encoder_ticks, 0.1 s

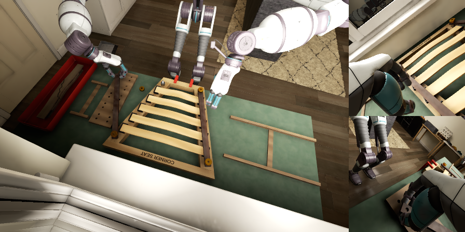R joints 65 69 -43 108 107 -80 -84, 562 -351 42, 6 1 -100, -34 94 -1, 21, tips 22 37 153, 33 78 154, 9 78 154. L joints 128 59 -105 125 52 -62 69, 683 188 155, 0 0 -100, -99 15 0, 36, tips 21 -29 153, 34 -86 154, 9 -86 154. Torso joints 372. Base. Camera 1154 88 789, -47 -7 -88, -21 98 3
2790,2838,1564,3271,3270,1141,1087,21,22,37,153,33,78,154,9,78,154,3505,2724,850,3470,2641,1338,2828,36,21,-29,153,34,-86,154,9,-86,154,372,0,0,2048

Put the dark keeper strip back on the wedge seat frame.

2800,2832,1565,3267,3276,1123,1098,5,25,64,144,31,65,150,8,65,149,3504,2724,850,3469,2641,1338,2828,36,21,-30,153,34,-86,154,9,-87,154,372,0,0,2048
